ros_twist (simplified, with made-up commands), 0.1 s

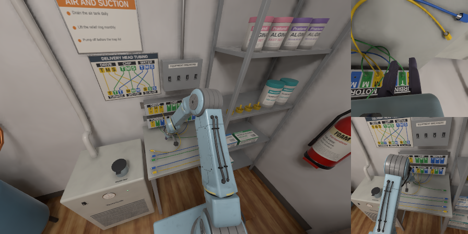R 619 48 99, 33 18 -93, -48 88 0, 22. Camera 24 160 735, 77 -23 -59, -29 -96 0

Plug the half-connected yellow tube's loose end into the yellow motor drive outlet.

twist: {linear: {x: -0.054, y: 0.140, z: -0.007}, angular: {x: 0.24, y: -0.19, z: 1.13}}
gripper: {position: 0.022}
